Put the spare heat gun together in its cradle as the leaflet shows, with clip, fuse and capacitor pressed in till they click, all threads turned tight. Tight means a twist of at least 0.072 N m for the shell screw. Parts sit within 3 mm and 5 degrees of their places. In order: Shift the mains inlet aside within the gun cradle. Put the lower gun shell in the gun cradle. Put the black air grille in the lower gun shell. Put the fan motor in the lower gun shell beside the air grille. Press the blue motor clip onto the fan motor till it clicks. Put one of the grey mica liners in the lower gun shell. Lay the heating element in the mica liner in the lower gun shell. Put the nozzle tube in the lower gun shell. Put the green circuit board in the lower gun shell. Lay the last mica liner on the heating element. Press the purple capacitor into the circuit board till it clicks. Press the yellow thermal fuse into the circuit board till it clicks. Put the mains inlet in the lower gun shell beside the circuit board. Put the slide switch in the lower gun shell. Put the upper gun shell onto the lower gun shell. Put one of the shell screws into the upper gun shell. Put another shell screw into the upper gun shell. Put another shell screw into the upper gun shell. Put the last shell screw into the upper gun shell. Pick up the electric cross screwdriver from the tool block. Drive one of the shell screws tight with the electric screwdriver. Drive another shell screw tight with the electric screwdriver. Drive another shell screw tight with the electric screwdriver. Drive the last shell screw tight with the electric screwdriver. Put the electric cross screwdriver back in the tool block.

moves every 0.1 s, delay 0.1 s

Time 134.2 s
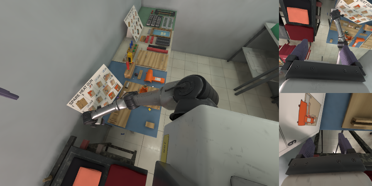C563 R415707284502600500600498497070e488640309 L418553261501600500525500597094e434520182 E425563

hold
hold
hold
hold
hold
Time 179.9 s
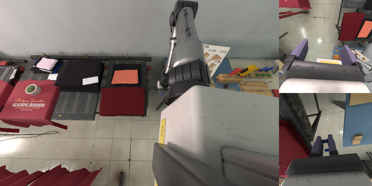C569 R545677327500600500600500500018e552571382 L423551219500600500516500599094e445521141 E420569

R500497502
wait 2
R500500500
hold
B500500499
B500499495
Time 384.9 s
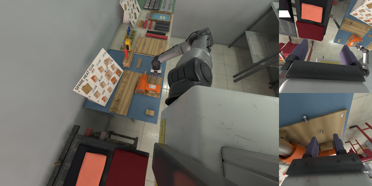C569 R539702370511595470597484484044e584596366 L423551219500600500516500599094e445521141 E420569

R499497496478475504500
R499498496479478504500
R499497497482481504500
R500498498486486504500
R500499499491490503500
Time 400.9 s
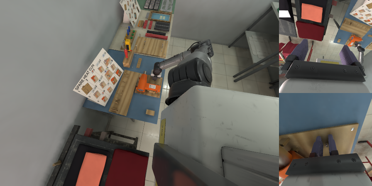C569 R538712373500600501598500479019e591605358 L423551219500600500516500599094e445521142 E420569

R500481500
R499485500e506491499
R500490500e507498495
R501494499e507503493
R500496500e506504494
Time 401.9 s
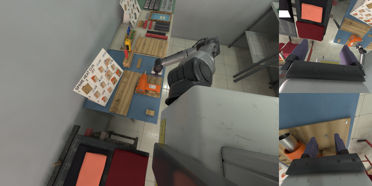C569 R538702373500600501598500479050e595600357 L423551219500600500516500599094e445521141 E420569

R500500495485500503500e502507495
R499499493479500504500e503516489
R498498491474500505500e498518492
R497498491472500506500
R497497493474499506500
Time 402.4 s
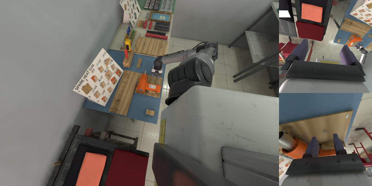C569 R538702370495596471598499479044e596605354 L423551218500600500516500599094e445521141 E420569

R498497493477499506500
R498497494482500505500
R499498496487500503500
R499498497491500501500
R499499498495500501500
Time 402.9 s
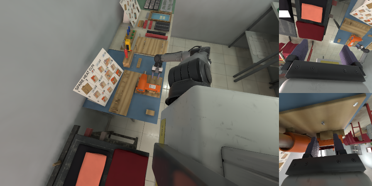C569 R537700367487577437598501480044e590613354 L423551219500600500516500599094e445521141 E420569

R500500499498500500500
R501500500499500500500
hold
hold
hold
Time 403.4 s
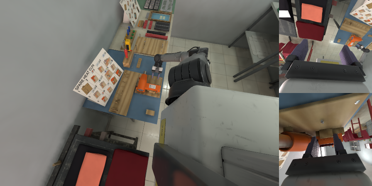C569 R537700366486573433598500480044e588614354 L423551219500600500516500599094e445521141 E420569

R500508500500497500475
R500515500500495500500
R499516499500496500500
R500514500500497499500
R500512500
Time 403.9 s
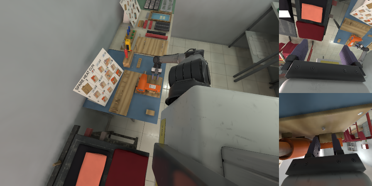C569 R537706366490573432599500486031e585617354 L423551219500600500516500599094e445521141 E420569

R500511500
R501509500
R500505500
hold
R500501500
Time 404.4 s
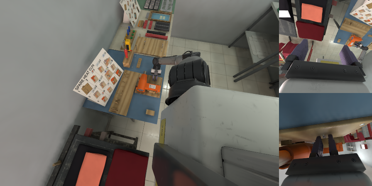C569 R537710366491573432599500487019e582621353 L423551219500600500516500599094e445521141 E420569

R500500500500500500488
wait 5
R500500500500500500497
hold
hold
R500488500
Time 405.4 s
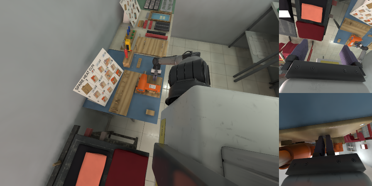C569 R537710366491573432599500487008e581621353 L423551219500600500516500599094e445521141 E420569

R499476500501501499500
R493471502503506491500
R485471502505511483500e504471517
R479475502508515478500
R478480502509517475500
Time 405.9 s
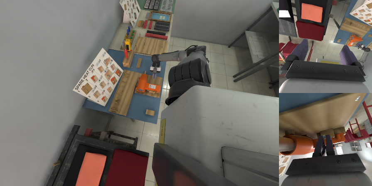C569 R534699367495577436597488478008e586611358 L423551219500600500516500599094e445521141 E420569

R478483501510519474500
R477483502511519475500
R477484502512519476500
R476486502513520477500
R477491501514520477500
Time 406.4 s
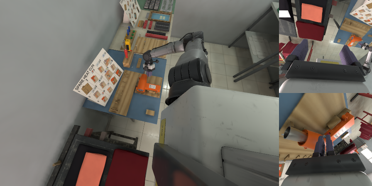C569 R521689368515587452569456442008e576600368 L423551219500600500516500599094e445521141 E420569

R477496502515520478500
R477501502517520480500
R478504502518521480500
R478506502519521481500
R477507502520520482500
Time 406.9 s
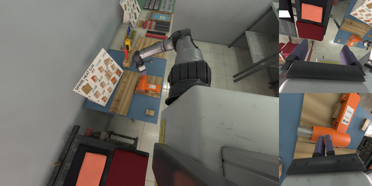C569 R509687368536588470522461411008e561603373 L423551219500600500516500599094e445521141 E420569

R477507502521519483500
R478508501520518484500
R483512501516515488500
R489517501511510492500
R496518500
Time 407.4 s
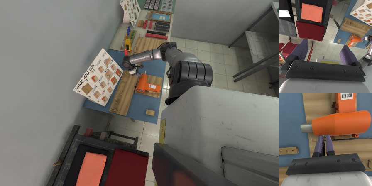C569 R497692369554583485482494402008e546618367 L423551219500600500516500599094e445521142 E420569

R499515499502501499500
R500510500
R500506501
R500503501
R500501500
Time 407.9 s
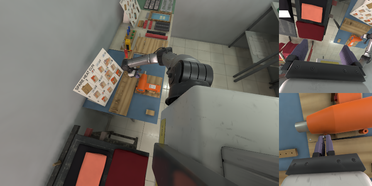C569 R496699369556582488478500402008e542624364 L423551219500600500516500599094e445521141 E420569

hold
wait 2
R500501499
R501502499500499501500
R501504499
R500504500
